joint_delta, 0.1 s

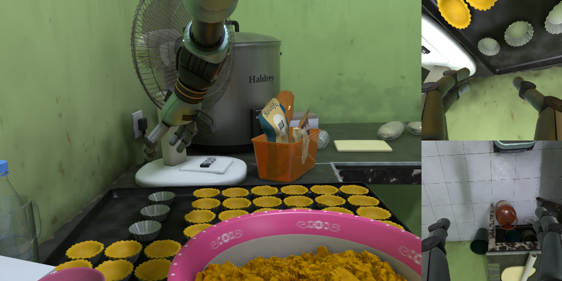R joints 27 0 87 0 -115 -90, 544 -237 982, 0 0 -100, 0 100 0, 126, tips 0 -75 146, 12 74 147, -12 74 147. L joints -21 73 77 44 -42 -19, 420 751 962, 36 47 -81, -87 49 -10, 65, tips 0 42 145, 12 -41 147, -12 -40 146. Torso joints 834. Camera -350 526 1158, 96 16 -22, 15 -99 -5

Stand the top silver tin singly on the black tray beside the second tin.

R500500500499500500500 L406584534529544596501t500500500i500500500m500500500
